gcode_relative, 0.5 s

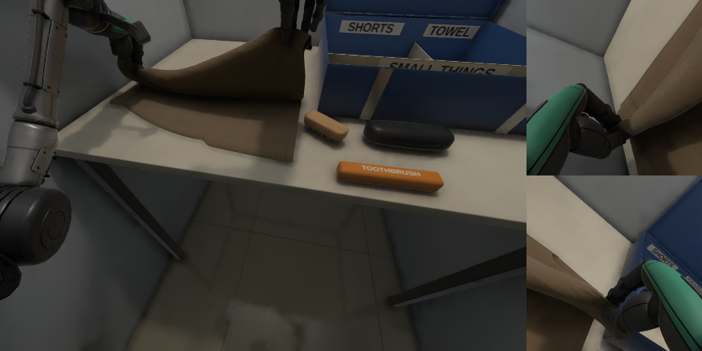R 708 -43 164, 13 -2 -99, 98 -16 14, 0, tips 17 36 125, 21 53 126, 8 50 126, -12 47 122, -28 49 109. L 817 324 72, 26 38 -89, -96 23 -18, 1, tips 15 -35 125, 22 -52 126, 4 -52 126, -13 -48 122, -28 -49 109. Base. Head 0 22. Camera 291 0 263, 65 0 -76, 0 -100 0

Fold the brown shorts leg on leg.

T1 G91 G1 X-32.9 Y7.0 Z-34.4 A-0.6 B-4.8 C-1.3 S0.0
T2 G91 G1 X-11.0 Y4.7 Z-11.0 A-2.3 B-3.5 C-3.5 S0.0
